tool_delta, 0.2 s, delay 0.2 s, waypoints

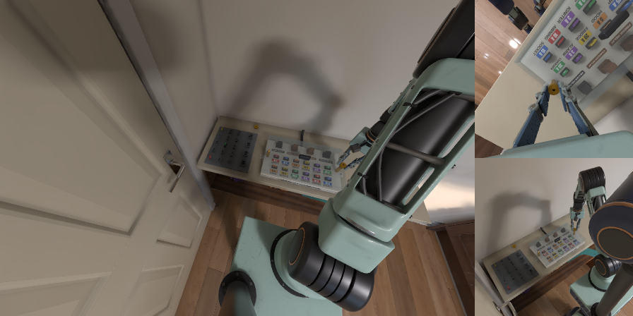R 480 608 358, 0 100 1, -66 -1 75, 24. Base. Camera 702, 0 84 54, 100 0 0

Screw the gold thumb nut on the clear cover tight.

R503500500501501604497 B500500500
